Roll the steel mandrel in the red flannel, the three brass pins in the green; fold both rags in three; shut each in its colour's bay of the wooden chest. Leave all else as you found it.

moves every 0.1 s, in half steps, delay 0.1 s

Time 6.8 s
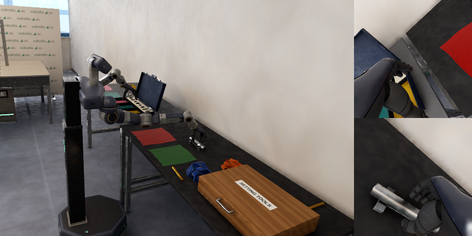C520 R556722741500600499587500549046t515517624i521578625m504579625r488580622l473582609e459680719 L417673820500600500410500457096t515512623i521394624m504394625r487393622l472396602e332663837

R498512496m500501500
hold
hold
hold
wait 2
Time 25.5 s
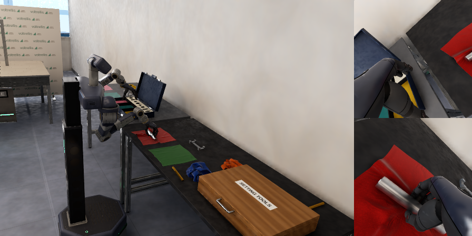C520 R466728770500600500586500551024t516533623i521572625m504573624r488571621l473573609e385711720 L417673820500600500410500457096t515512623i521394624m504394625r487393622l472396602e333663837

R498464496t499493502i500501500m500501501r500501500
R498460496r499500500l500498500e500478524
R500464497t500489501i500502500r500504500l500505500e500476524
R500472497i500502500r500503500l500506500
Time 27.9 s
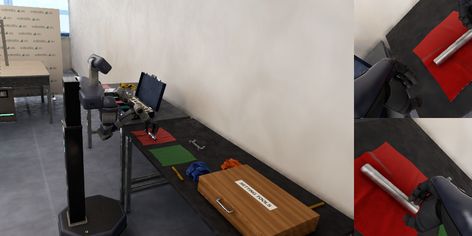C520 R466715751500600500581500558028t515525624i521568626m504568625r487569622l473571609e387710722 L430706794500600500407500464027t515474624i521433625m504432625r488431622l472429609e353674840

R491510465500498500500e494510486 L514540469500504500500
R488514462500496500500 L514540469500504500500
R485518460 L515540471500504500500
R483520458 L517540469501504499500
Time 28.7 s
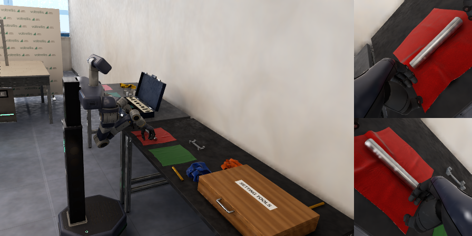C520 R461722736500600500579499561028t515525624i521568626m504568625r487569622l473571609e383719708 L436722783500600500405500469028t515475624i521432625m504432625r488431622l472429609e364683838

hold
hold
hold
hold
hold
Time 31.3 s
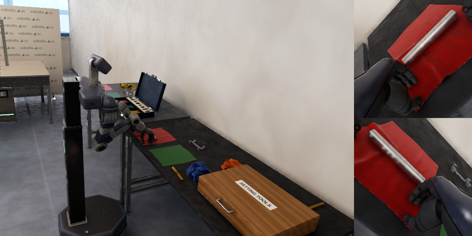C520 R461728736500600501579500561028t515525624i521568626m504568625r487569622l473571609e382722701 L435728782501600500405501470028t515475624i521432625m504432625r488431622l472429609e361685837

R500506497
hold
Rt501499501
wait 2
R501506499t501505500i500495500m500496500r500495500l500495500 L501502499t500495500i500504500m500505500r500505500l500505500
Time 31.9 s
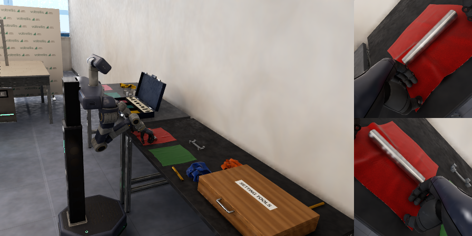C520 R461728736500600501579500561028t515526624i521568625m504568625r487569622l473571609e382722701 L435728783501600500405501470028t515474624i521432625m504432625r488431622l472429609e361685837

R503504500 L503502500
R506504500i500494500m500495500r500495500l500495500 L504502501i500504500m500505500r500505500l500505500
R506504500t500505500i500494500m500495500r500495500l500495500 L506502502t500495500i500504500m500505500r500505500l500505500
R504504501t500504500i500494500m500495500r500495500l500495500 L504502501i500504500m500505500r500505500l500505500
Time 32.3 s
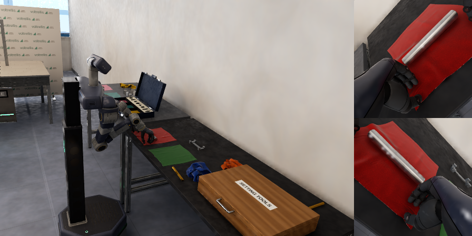C520 R461728736500600500579500561019t515530624i521564626m504564625r487564622l473566609e383721703 L436728783501600500405500470019t515470624i521436625m504437625r488436622l472434609e362685837

R503504500t500504500i500493500m500495500r500495500l500496500 L506502500t500496500i500504500m500505500r500505500l500505500
R504504498t500505500i500493499m500495500r500495500l500496500 L506502500t500495500i500504500m500506500r500505500l500505500
R506504500t500505500i500492499m500495500r500495500l500496500 L504502501i500504500m500505500r500505500l500505500
R506504500t500505500i500493499m500495500r500495500l500496500 L504502501t500495500i500504500m500506500r500505500l500505500
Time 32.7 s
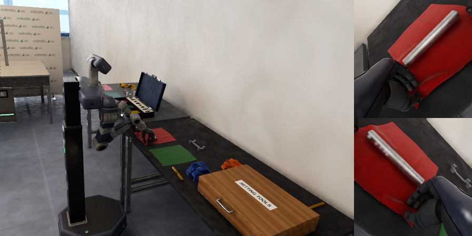C520 R462728737500600501579500561008t515535625i521557626m504557625r487558622l473561609e383721704 L437728783501600500405501470009t515466624i521441625m504443626r488442622l472440609e362685837

R504504498t500505500i500494500m500495500r500495500l500496500 L504502501t500495500i500505500m500506500r500505500l501505500
R504504498t500505500i500494499m500495500r500495500l500495500 L504502501t500495500i500505500m500506500r500505500l501505500
Rt500505500i500493499m500495500r500495500 Lt500495500i500505500m500506500r500506500l500505500
Rt500505500m500494500r500495500l500495500 L499504499t500494500i500505500m500505499r500505500l500505500
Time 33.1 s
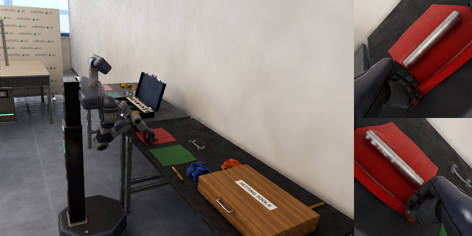C520 R463728737500600501579500561000t515538625i521552626m504553626r487552622l473555609e384721704 L438728784501600500405501470000t515461625i521446626m504449626r488449622l473446609e363685837

Rt500508497m500498498l500494500 Lt500493499i500506499m500502499l500504500
Rt502522492i498488496m501494497 Lt500497499i500507498
Rt503534485i497482492m501491495 L499504499t501485495i499509497m500506497
Rt504537482i497480490m501490495 Lt503473489i498515494m501510496
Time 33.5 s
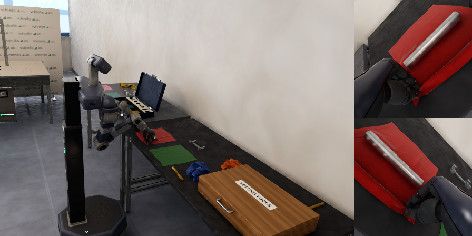C520 R463728737500600501579500561000t515539625i521551626m504550625r487547622l473549609e384721704 L438728784501600500405501470000t515461626i522448626m504449626r488453622l472451609e363685837

Lt504464482i498519491m501512494
R500504497i496479490 Li498520491
Lm501511494
hold
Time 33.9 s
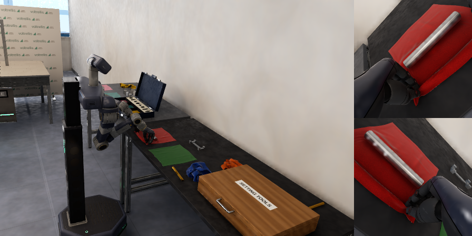C520 R463728737500600501579500561000t515542625i522552626m504550625r487547622l473549609e384721704 L438728784501600500405501470000t515459625i521447626m503452625r488453622l472451609e363685837

hold
Lt503466482
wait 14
L499502499
R504498498499500501500 L503496500500500503500
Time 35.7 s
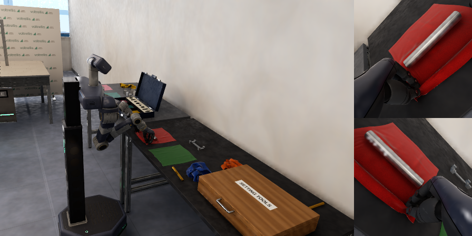C520 R463728737500600501579500561000t515542625i522551626m504551626r487547622l473549609e384721704 L438728784501600500405501470000t516458625i522446627m503455624r488453622l472451609e362685837

R508490500497500503500 L509490502498500506500
R513482503496500504500 L516482506496500507500
R516476506495502506500 L520476507496500507500
R519476509495502509500 L522474509496500510500
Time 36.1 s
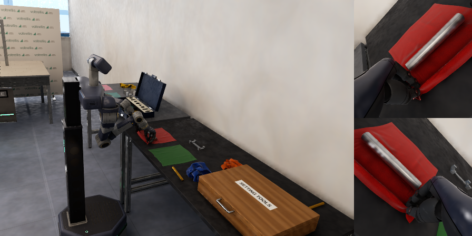C520 R466725738496600497579505561000t515542625i522552626m504551626r487547622l473549609e388717713 L441725785496600497405495470000t516458625i522446627m503455624r488453622l472451609e366683837

R522478509495500509500 L523478510496498510500
R526482510494500513500 L528482511494498513500
R529484512493500517500 L530484511491500516500
R531486514491500519500 L531484514491500519500
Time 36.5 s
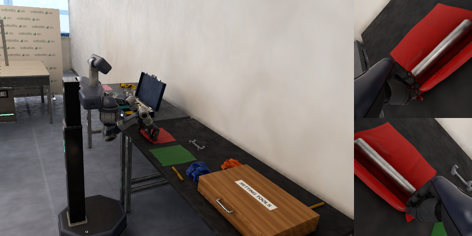C520 R471721741486599492578516560000t515542625i522552626m504551626r487547622l473549609e397709725 L447721788485599492406484470000t516458625i522446627m503455624r488453622l472451609e373679838

R532488512490500518500 L531488514491500519500e535476499
R530492511490500518500 L530492511490500518500
R528496511491500519500 L528496511488500519500
R523500510491500519500 L523498510490500520500
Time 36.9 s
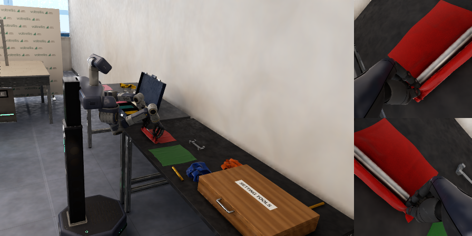C520 R478719744471595485575532558000t515542625i522552626m504551626r487547622l473549609e409700733 L453719791471594484410467472000t516458625i522446627m503455624r488453622l472451609e381675837

R522502509491500519500 L522502509491500519500
R520504507490500518500e542466516 L520504507490500518500
R519504506488500519500e539458519 L520506507490500518500
R519506506490500520500e538456518 L517506507491500519500
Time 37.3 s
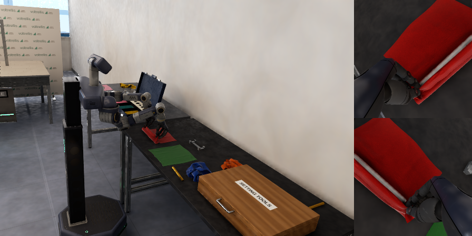C520 R482720746457587477568548555000t515542625i522552626m504551626r487547622l473549609e418693737 L457720793457587477416452475000t516458625i522446627m503455624r488453622l472451609e388674835

R517508507491500519500e542462510 L517508507490500520500
R517510507491500519500 L517510507490500520500
R516512506490502518500 L516512506491500519500
R513512503492500515500 L513512503492500515500
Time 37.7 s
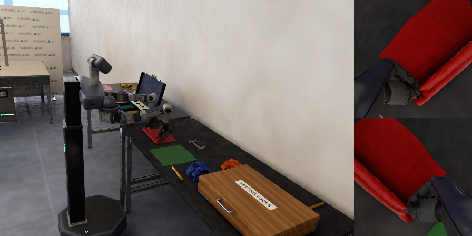C520 R485722748445578471560562550000t515542625i522552626m504551626r487547622l473549609e427686738 L461722795444577471424438480000t516458625i522446627m503455624r488453622l472451609e396674831

R507508501496500510500 L509508502495500509500
R501504499 L503504500498500506500
R500500497500500500500 L499500499
hold
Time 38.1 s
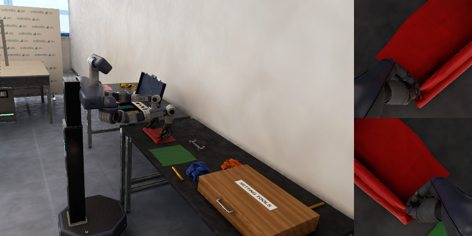C520 R487723748441575469557566549000t515542625i522552626m504551626r487547622l473549609e430685737 L462723795440574468428433482000t516458625i522446627m503455624r488453622l472451609e399674829

L499498499501500499500
R499500499500500500500
Rt505533483 Lt503467483m502507496
R503498500499500501500t503523489i498487494m500496497r500504500l499505501 L503498500t502478489i498513494m501501498r499495500l499495501
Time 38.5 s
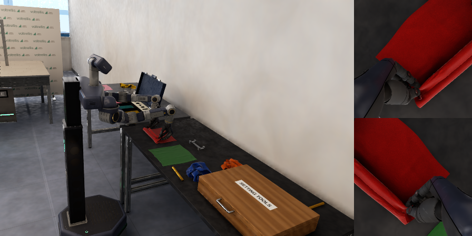C520 R487723748441575469557566549000t515542625i522552626m504551626r487547622l473549609e430685737 L462723795440574469427434481000t516458625i522446627m503455624r488453622l472451609e398674830

R507498504t501502497i499502499m500507499r499514501l498511501 L509498502501500499500t500498497i499497499m501488500r499490500l499490501
R515498508503500497500t500487499i499513499m500514500r499517500l499516500 L516498506504500496500t499513500i499494498m501481501r499479502l499484500
R520496507505500494500t500484500i499514499m500515500r501512500l500513500 L520496507504500493500t499517500i499488499m501485501r500485501l500488500
R522492509505500491500t501483501i499514499r501508499l501507499 L522492509504500490500t499518501i499488499m501486501r501490499l501490499
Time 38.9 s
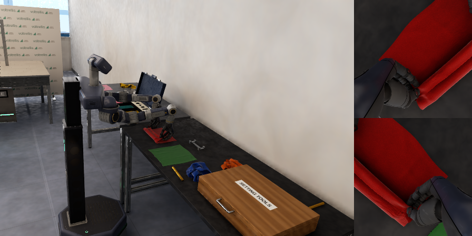C520 R490723750442576470558564550013t515534624i521561625m504563625r487563622l472563610e433683737 L465723797443576470425436480011t515466624i521441625m504439625r486435623l471437610e400673829

R519490509506500487500t500492501i500506500m500504500l501506500 L520488507506500487500t499508500i500492500m500494500l501494499e504488501
R517484507508500485500t500498500i500501500r500503500 L519482506509500487500t500502500i500498500m500497500e500486503
R514480505508500485500t500501500l500503500 L513478506508500485500t500499500l500498500e498486506
R507478501508500485500 L506478502508500485500
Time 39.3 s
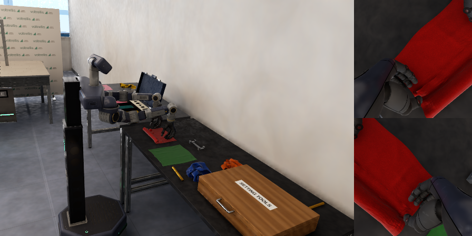C520 R495720752450583474564556553026t515526624i521567625m504567625r488567622l473569610e432683737 L470720799451583474419445477026t515474624i521433625m504433625r487433621l472431609e399670830

R499478499509500484500 L499478499508500485500i500501500
R496476496509500484500 L497476495509500484500
R496474496509500484500 L496474496509500484500
R496474496509500484500e478500507 L494472495507500483500
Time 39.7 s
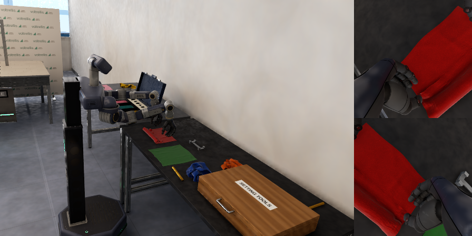C520 R495715753461590480570544556025t515527624i521567625m504567625r488567622l473569609e427684738 L470715799461590480414457474025t515473624i521434625m504433625r487433621l472431609e395669833

R494472495509500484500 L494472495507500483500
R494470495509500484500 L494470495509500484500
R493470493507500483500 L491470495509500484500
R494474495506500487500 L493474493508500488500
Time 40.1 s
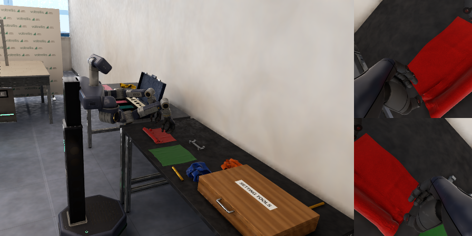C520 R494709752473595486575530559025t515527624i521567625m504567625r488567622l473569609e422685740 L470709799473595486409470472025t515473624i521434625m504433625r487433621l472431609e391667835

R493482496505500491500 L494482495505500491500
R497490497 L497490497
hold
hold
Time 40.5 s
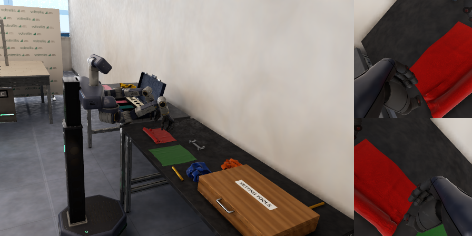C520 R494706752477596488576526559025t515527624i521567625m504567625r488567622l473569609e420686740 L469706799477597488408475471025t515473624i521434625m504433625r487433621l472431609e389667836

R498500496
Rt500495500i500505500m500505500r500505500l500505500 L497498497501500499500
R488500495501500496500t500487500i500513500m500513500r500514500l500512500 L486492504503500497500
R477500496505502491500t500479500i500521500m500521500r500521500l499521499 L471484512501500496500e470492513
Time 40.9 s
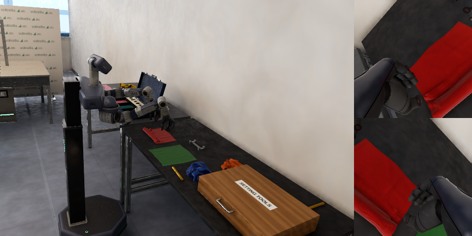C520 R493707752478597488577525559034t515523624i521572625m504572625r488572622l473574609e419687740 L468706799478597489407476471025t515473624i521434625m504433625r487433621l472431609e388667836

R462498498508504485500t500482500i500518500m500516500r500517500l500518499 L453474520504500493500
R450498499507506483500m500511500r500511500 L441470525505500491500
R445500499509506481500e428536484 L435468525505500491500
R445502502510504482500 L435470522505500491500
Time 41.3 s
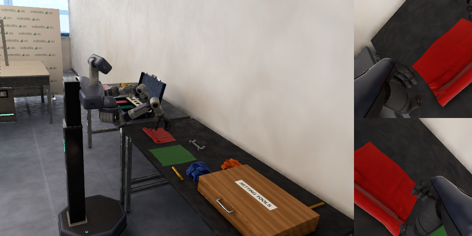C520 R483707752490599495581511557069t515505624i521589625m504589625r488590622l472592608e405694737 L456700805484598492406483470025t515473624i521434625m504433625r487433621l472431609e375666841

R444504503510504482500 L437472519506500490500
R444504506509506481500 L437474516505500491500
R441504506509508481500 L434474514505500491500e424502502
R438506509512506481500 L433474512504502493500
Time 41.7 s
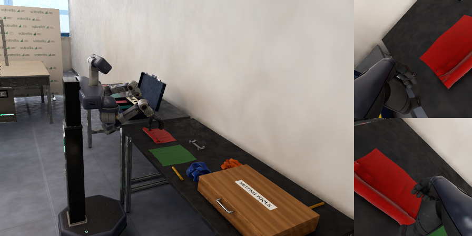C520 R472708754505600502584495554070t515504624i521589625m504589625r488590622l473592608e389705728 L443694810492600496405492469025t515473624i521434625m504433625r487433621l472431609e358667842

R436508512512506481500 L431474511502502494500
R434510517512508481500 L431476508502500494500
R432510520513508479500e473562393 L429478504504500496500
R432512522513506479500e506564388 L432478501504500496500
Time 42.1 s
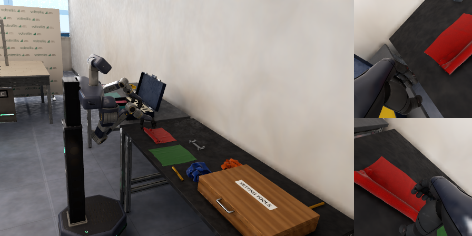C520 R458710759521597511585477548070t515504624i521589625m504589625r488590622l473592608e378717707 L427689812497600499405497470025t515473624i521434625m504433625r487433621l472431609e341669839

R443510519512504484500e526550411 L445482499504500496500
R460508515508504488500e529532443 L459488498503500497500
R479506508e518514473 L479494500
Re505502494
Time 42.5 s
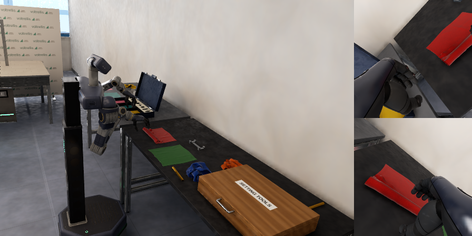C520 R449711763531594516583465544070t515504624i521589625m504589625r488590622l473592608e383725692 L418686812500600501405501470025t515473624i521434625m504433625r487433621l472431609e331672835

hold
hold
R498498496
L498498496
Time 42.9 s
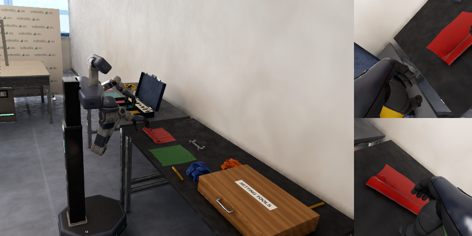C520 R449711763530594516583466544070t515504624i521589625m504589625r488590622l473592608e383725692 L418686812500600501405500470025t515473624i521434625m504433625r487433621l472431609e331672835

L498498496
L498498496
L498498496
R500500497501500499500
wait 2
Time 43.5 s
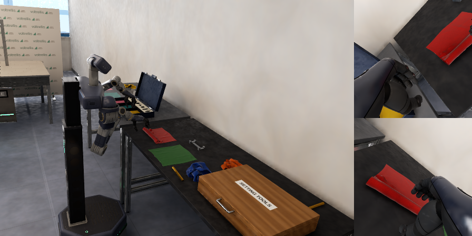C520 R449712763531594516583465544070t515504624i521589625m504589625r488590622l473592608e384725692 L418686812500600501405500470025t515473624i521434625m504433625r487433621l472431609e331671835

R499498499t505502501i500503500
Rt532520499i501512498m500510500r500504500
Rt553546487i503535488m500532497r499519497l497505498
Rt551568468i505545477m500547490r497534492l493518490
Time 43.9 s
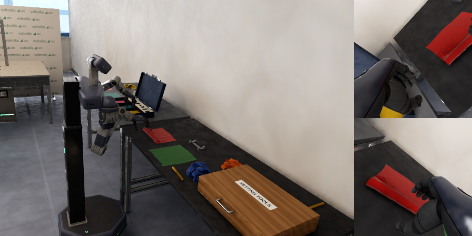C520 R449711763531594516583465544066t545521624i522603623m504601626r487596622l472592608e384725692 L418686812500600501405500470025t515473624i521434625m504433625r487433621l472431609e331671835

Rt519577454i504538477m501547482r495547478l490524485
Rt490561460i503520484m501533480r496535479l490526479
Ri501508492
Rt487512494i501504496m500508492r499507493
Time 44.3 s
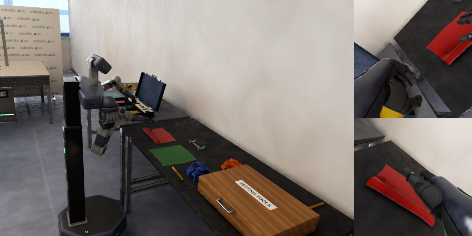C520 R449711763531594516583465544030t562600575i526641600m505651605r483642600l462618591e384725692 L418686812500600501405500470025t515473624i521434625m504433625r487433621l472431609e331671835

Rt493504499
R500504497
R500514497
R501528499501500499500e531518468
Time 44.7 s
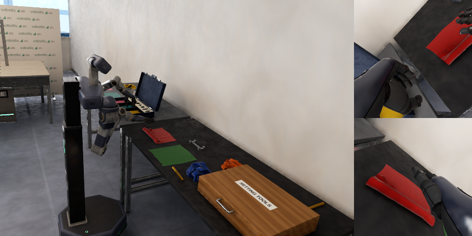C520 R449713763531594516583465544030t556604574i527644597m504654602r482645597l461620589e384726691 L418686812500600501405500470025t515473624i521434625m504433625r487433621l472431609e331671835

R503538497504500496500e548524452
R504544496502500494500t501499500e551520446
R504546498502500494500e547512448
R503548500504500496500t500499500e543508452
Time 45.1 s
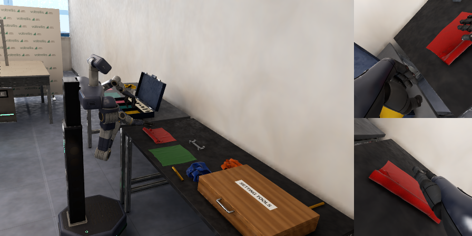C520 R450722763534592518582461543030t556604574i527644597m504654602r482645597l461620589e395730679 L418686812500600501405500470025t515473624i521434625m504433625r487433621l472431609e331671835

R501548499504500496500t500501500e537506458
R501542499e529504467
R501530499503500497500
R500520497
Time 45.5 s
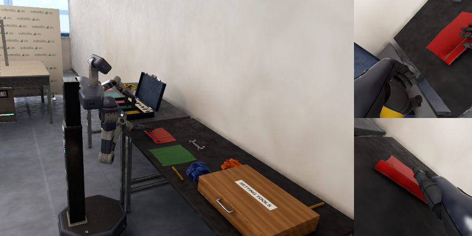C520 R451731763537591519581458542030t556604574i527644597m504654602r482645597l461620589e402731671 L418686812500600501405500470025t515473624i521434625m504433625r487433621l472431609e331671835

hold
hold
hold
R500500497
R501502499
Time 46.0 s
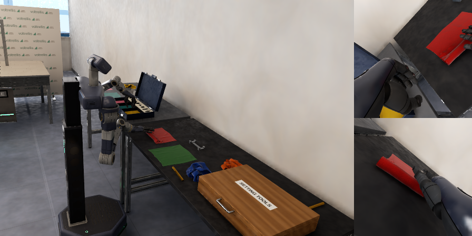C520 R451733763537591520580458542030t556604574i527644597m504654602r482645597l461620589e402731670 L418686812500600501405500470025t515473624i521434625m504433625r487433621l472431609e331672835

R500506500
R499506499
R500506497
R500504497
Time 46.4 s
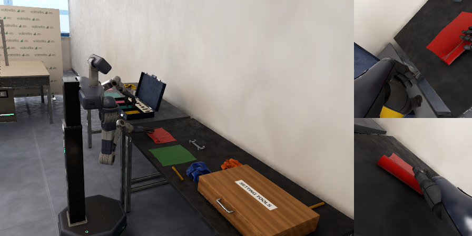C520 R451734763537591520580458542030t556604574i527644597m504654602r482645597l461620589e403731670 L418686812500600501405500470025t515473624i521434625m504433625r487433621l472431609e331672835

R500506497
R499506499
R499506499
R499506499
